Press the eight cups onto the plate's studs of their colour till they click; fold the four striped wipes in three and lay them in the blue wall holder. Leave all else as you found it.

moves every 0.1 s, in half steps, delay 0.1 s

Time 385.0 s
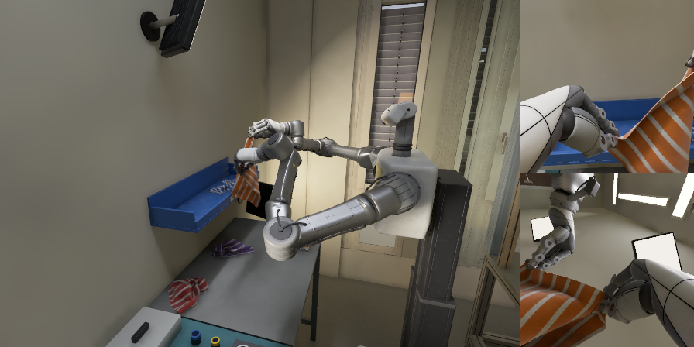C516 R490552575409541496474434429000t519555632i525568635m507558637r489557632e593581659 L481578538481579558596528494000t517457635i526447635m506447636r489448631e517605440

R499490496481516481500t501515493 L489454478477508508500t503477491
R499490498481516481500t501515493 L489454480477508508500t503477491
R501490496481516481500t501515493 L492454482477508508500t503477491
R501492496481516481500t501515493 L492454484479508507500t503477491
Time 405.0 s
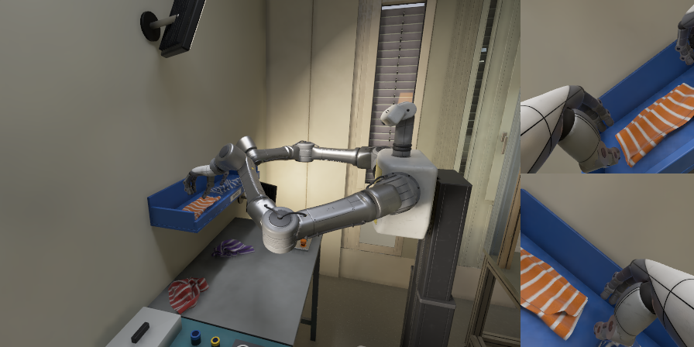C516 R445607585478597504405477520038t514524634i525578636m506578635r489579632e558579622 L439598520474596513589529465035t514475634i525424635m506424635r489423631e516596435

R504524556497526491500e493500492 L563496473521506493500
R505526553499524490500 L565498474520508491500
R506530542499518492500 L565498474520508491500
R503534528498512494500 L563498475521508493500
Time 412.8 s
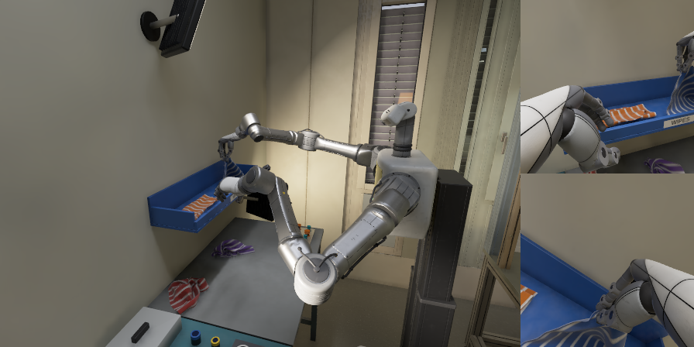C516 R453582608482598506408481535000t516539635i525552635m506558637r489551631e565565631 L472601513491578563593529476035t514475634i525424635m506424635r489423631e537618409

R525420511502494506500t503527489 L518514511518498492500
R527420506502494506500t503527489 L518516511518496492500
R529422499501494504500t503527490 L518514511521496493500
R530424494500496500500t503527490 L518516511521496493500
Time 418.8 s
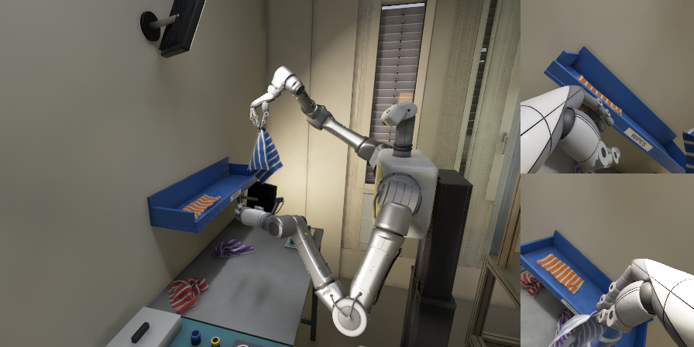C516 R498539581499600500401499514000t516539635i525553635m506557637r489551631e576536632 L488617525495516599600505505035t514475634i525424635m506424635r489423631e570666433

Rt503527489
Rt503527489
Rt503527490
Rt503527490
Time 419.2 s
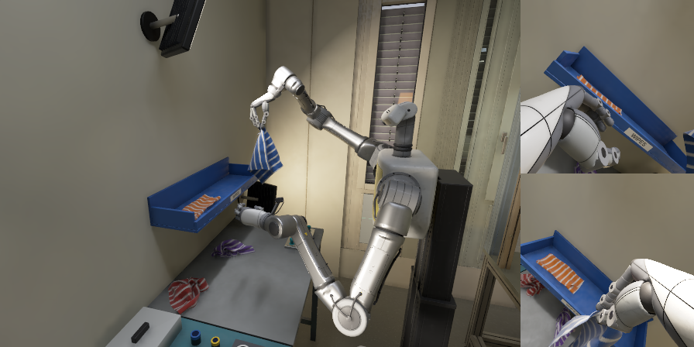C516 R498539581499600500401499514000t517539635i525553635m506557637r489551631e576536632 L488617525495516599600505505035t514475634i525424635m506424635r489423631e570666433

Rt503527490
Rt503527489
Rt503527489
Rt503527489
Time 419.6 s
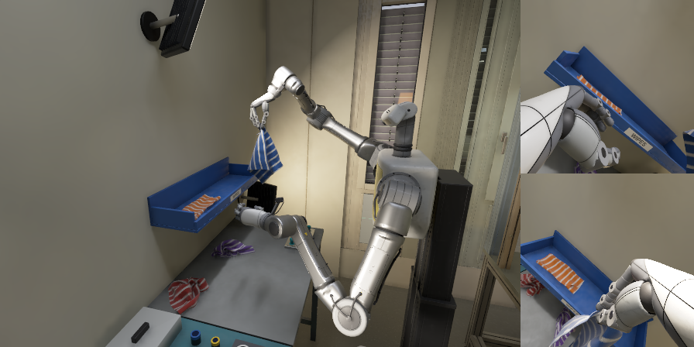C516 R498539581499600500401499514000t516539635i525553635m506557637r489551631e576536632 L488617525495516599600505505035t514475634i525424635m506424635r489423631e570666433

Rt503527490
Rt503527490
Rt503527490
Rt503527489
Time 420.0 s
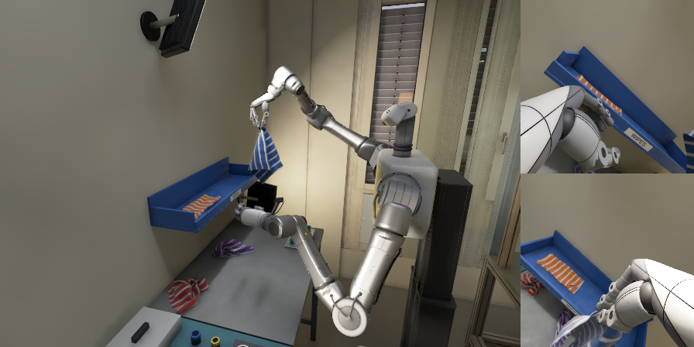C516 R498539581499600500401499514000t516539635i525553635m506557637r489551631e576536632 L488617525495516599600505505035t514475634i525424635m506424635r489423631e570666433

Rt503527489
Rt503527489
Rt503527490
Rt503527490
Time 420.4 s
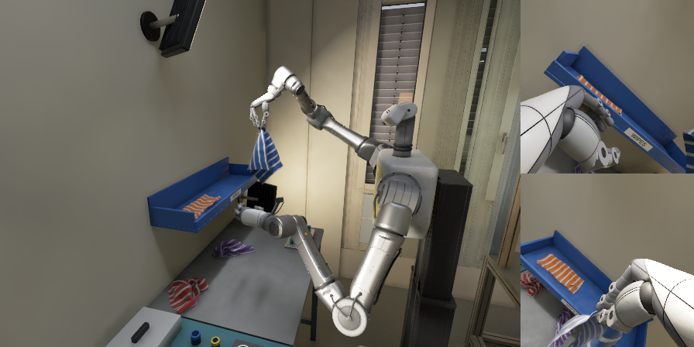C516 R498539581499600500401499514000t517539635i525553635m506557637r489551631e576536632 L488617525495516599600505505035t514475634i525424635m506424635r489423631e570666433

Rt503527490
Rt503527489
Rt503527489
Rt503527489
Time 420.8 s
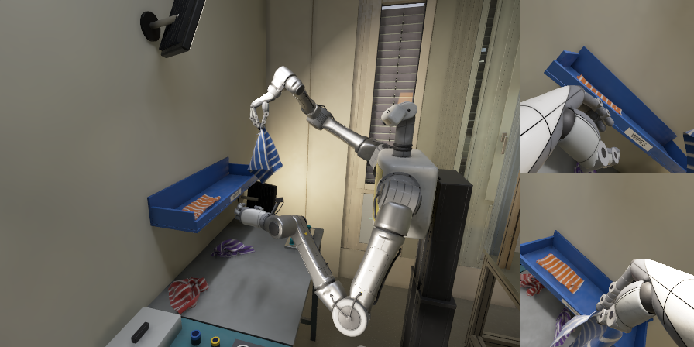C516 R498539581499600500401499514000t516539635i525553635m506557637r489551631e576536632 L488617525495516599600505505035t514475634i525424635m506424635r489423631e570666433

Rt503527490
Rt503527490
Rt503527490
Rt503527489
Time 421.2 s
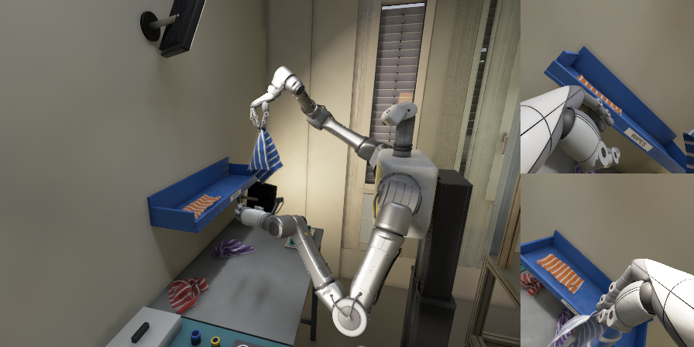C516 R498539581499600500401499514000t516539635i525553635m506557637r489551631e576536632 L488617525495516599600505505035t514475634i525424635m506424635r489423631e570666433

Rt503527489
Rt503527489
Rt503527490
Rt503527490
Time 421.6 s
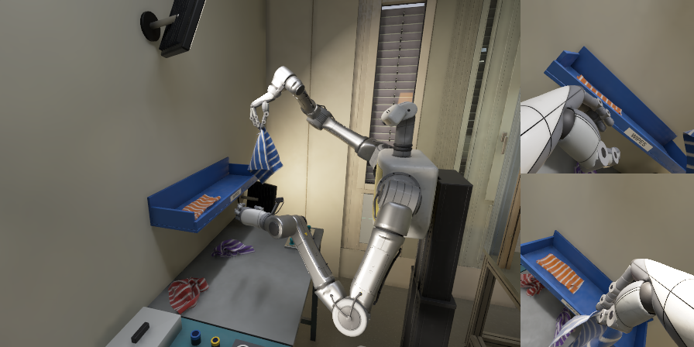C516 R498539581499600500401499514000t516539635i525553635m506557637r489551631e576536632 L488617525495516599600505505035t514475634i525424635m506424635r489423631e570666433

Rt503527490
Rt503527489
Rt503527489
Rt503527489
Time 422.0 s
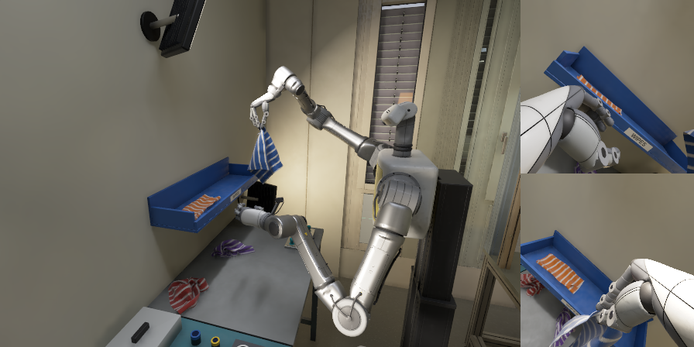C516 R498539581499600500401499514000t516539635i525553635m506557637r489551631e576536632 L488617525495516599600505505035t514475634i525424635m506424635r489423631e570666433

Rt503527490
Rt503527490
Rt503527490
Rt503527489
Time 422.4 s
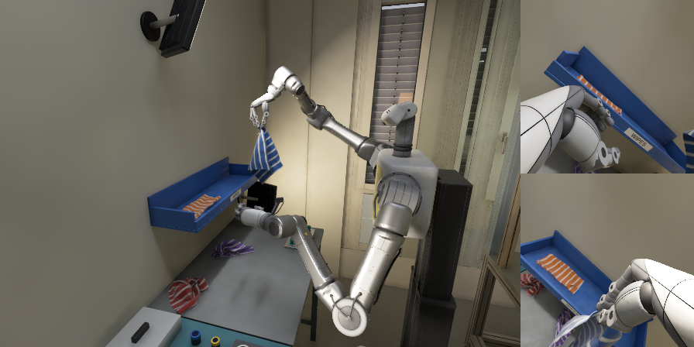C516 R498539581499600500401499514000t516539635i525553635m506557637r489551631e576536632 L488617525495516599600505505035t514475634i525424635m506424635r489423631e570666433

Rt503527489
Rt503527489
Rt503527490
Rt503527490
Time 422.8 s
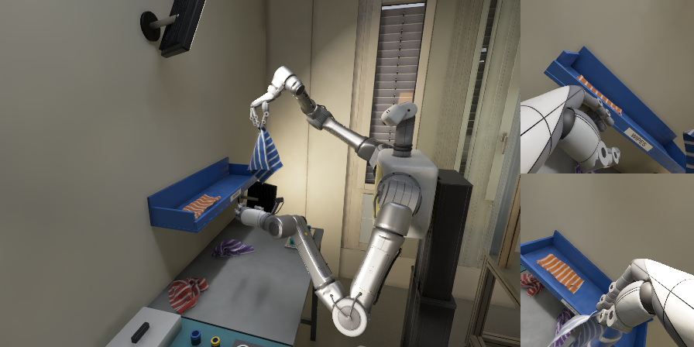C516 R498539581499600500401499514000t516539635i525553635m506557637r489551631e576536632 L488617525495516599600505505035t514475634i525424635m506424635r489423631e570666433

Rt503527490
Rt503527489
Rt503527489
Rt503527489
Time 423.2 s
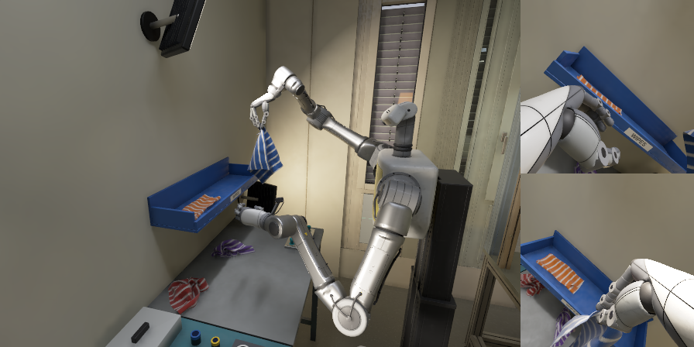C516 R498539581499600500401499514000t516539635i525553635m506557637r489551631e576536632 L488617525495516599600505505035t514475634i525424635m506424635r489423631e570666433

Rt503527490
Rt503527490
Rt503527490
Rt503527489
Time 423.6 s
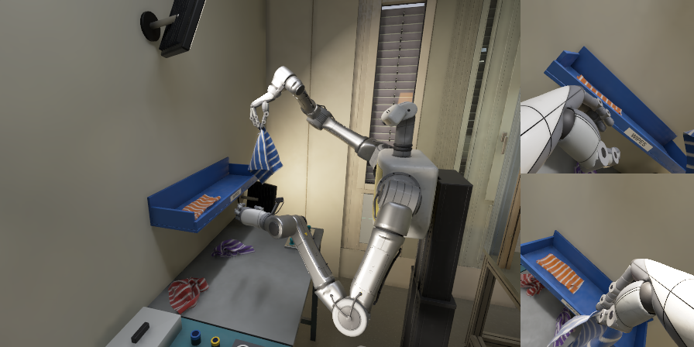C516 R498539581499600500401499514000t516539635i525553635m506557637r489551631e576536632 L488617525495516599600505505035t514475634i525424635m506424635r489423631e570666433

Rt503527489
Rt503527489
Rt503527490
Rt503527490
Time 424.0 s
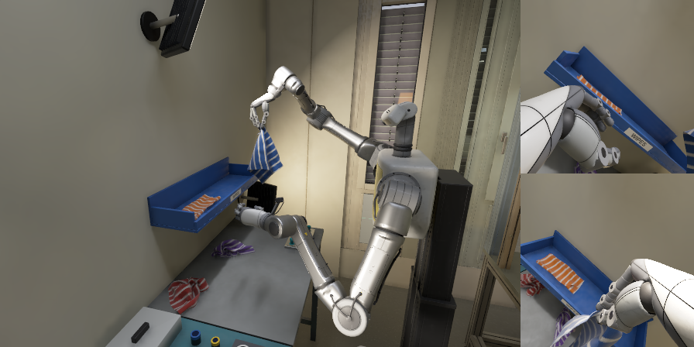C516 R498539581499600500401499514000t516539635i525553635m506557637r489551631e576536632 L488617525495516599600505505035t514475634i525424635m506424635r489423631e570666433

Rt503527490
Rt503527489
Rt503527489
Rt503527489
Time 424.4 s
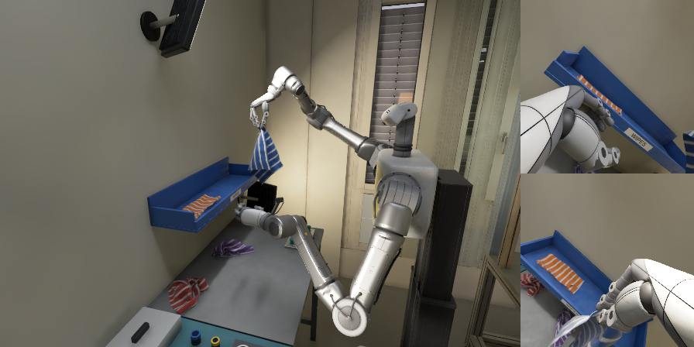C516 R498539581499600500401499514000t516539635i525553635m506557637r489551631e576536632 L488617525495516599600505505035t514475634i525424635m506424635r489423631e570666433

Rt503527490
Rt503527490
Rt503527490
Rt503527489
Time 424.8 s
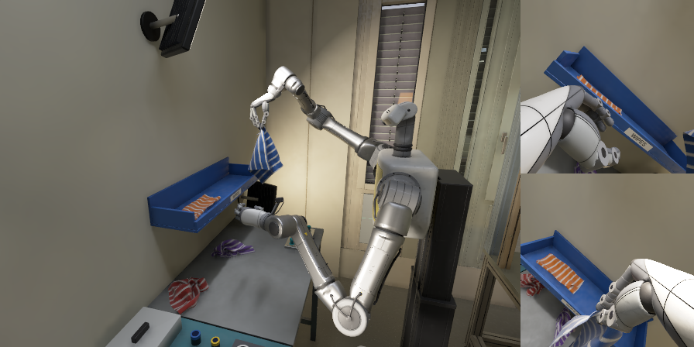C516 R498539581499600500401499514000t516539635i525553635m506557637r489551631e576536632 L488617525495516599600505505035t514475634i525424635m506424635r489423631e570666433

Rt503527489
Rt503527489
Rt503527490
Rt503527490
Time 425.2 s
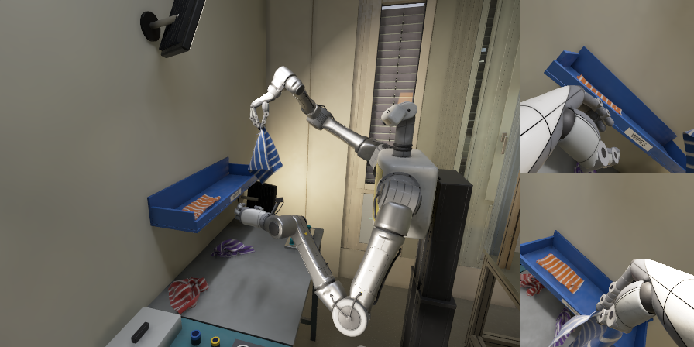C516 R498539581499600500401499514000t516539635i525553635m506557637r489551631e576536632 L488617525495516599600505505035t514475634i525424635m506424635r489423631e570666433

Rt503527490
Rt503528489
Rt503527489
Rt503527489
Rt503527489
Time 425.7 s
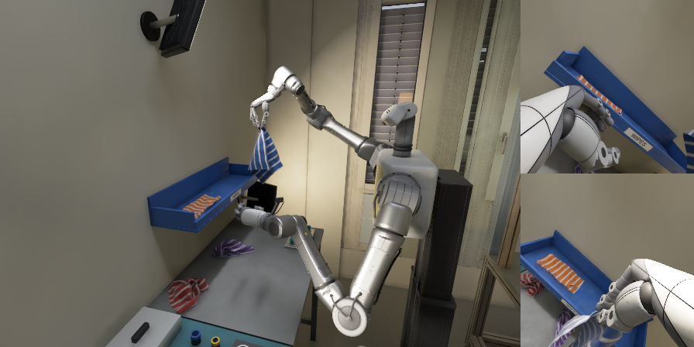C516 R498539581499600500401499514000t516539635i525553635m506557637r489551631e576536632 L488617525495516599600505505035t514475634i525424635m506424635r489423631e570666433

Rt503527490
Rt503527490
Rt503527490
Rt503528489
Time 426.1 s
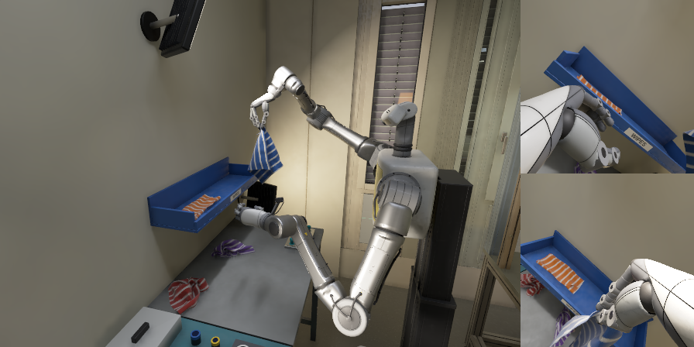C516 R498539581499600500401499514000t516539635i525553635m506557637r489551631e576536632 L488617525495516599600505505035t514475634i525424635m506424635r489423631e570666433

Rt503528489
Rt503527489
Rt503527489
Rt503528489
Rt503527490
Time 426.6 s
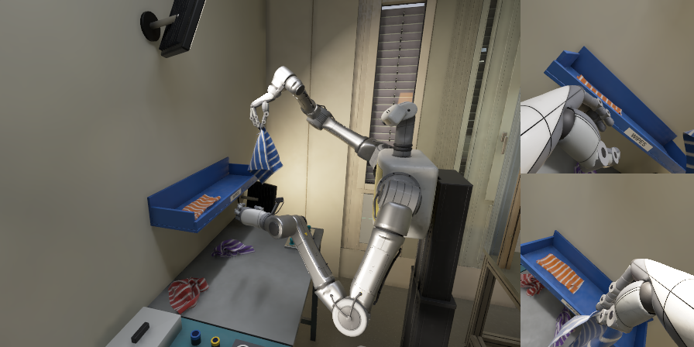C516 R498539581499600500401499514000t516539635i525553635m506557637r489551631e576536632 L488617525495516599600505505035t514475634i525424635m506424635r489423631e570666433

Rt503527490
Rt503527489
Rt503528489
Rt503528489
Rt503527489
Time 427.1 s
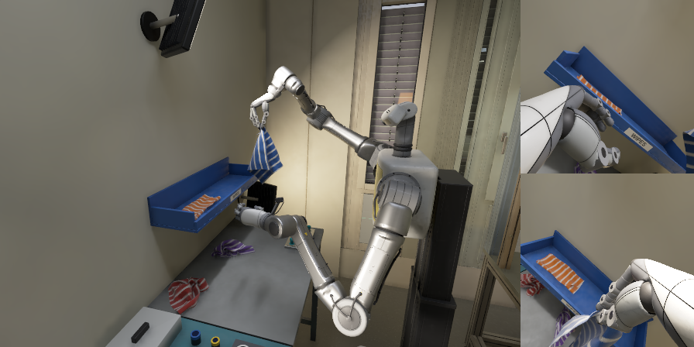C516 R498539581499600500401499514000t516539635i525553635m506557637r489551631e576536632 L488617525495516599600505505035t514475634i525424635m506424635r489423631e570666433

Rt503527489
Rt503527489
Rt503528490
R504498499500498500500t503528490
R506498498502494499500t503528489 L503498501503500501500
R506500500501488497500t503527489 L506500504504500501500
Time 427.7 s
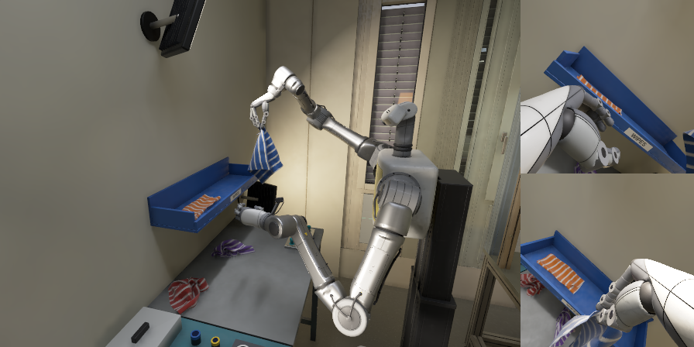C516 R498539581499600500401499513000t517539636i525553635m506558637r489551631e576536632 L488617525495515599600505505035t514475634i525424635m506424635r489423631e570666433

R506502500501480496500t503527489 L509502508506500500500
R507502502502474493500t503527489 L510502511506500500500
R509502501502470493500t503527489 L511504513508500499500
R508502499503468495500t503527489 L510504511508500499500
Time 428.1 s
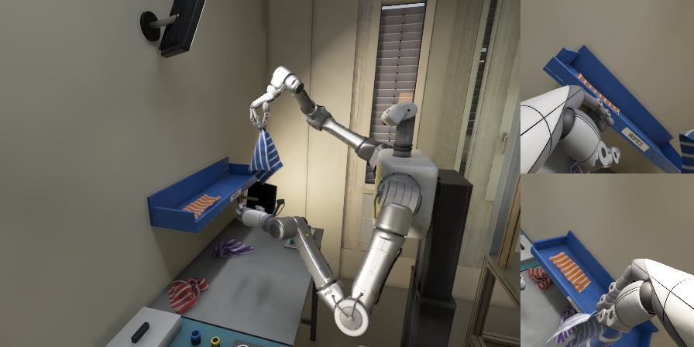C516 R499540581503600502400503498000t517539635i525553635m506557637r489551631e576537633 L489617527495511599600505505035t514475634i525424635m506424635r489423631e572668435

R508502499503468495500t503527490 L510504511508500499500
R510502499502468493500t503527490 L510504511508500499500
R510502499502468493500t503527490 L510504511508500499500
R508502499502470493500t503527489 L511504513508500499500
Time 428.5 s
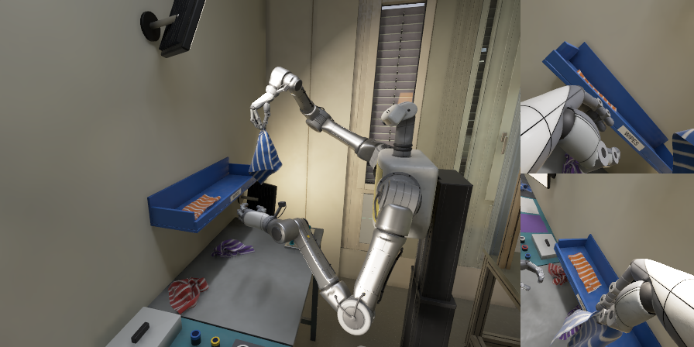C516 R501540581507600505403508475000t517539635i525553635m506557637r489551631e576539633 L491618530495505600600504505035t514475634i525424635m506424635r489423631e576671439

R508502499502470493500t503527489 L511504513508500499500
R508502499502470493500t503527489 L510506511508500499500
R508502499502468493500t503527490 L509504509509500501500
R509502497502468493500t503527490 L510504511509502501500
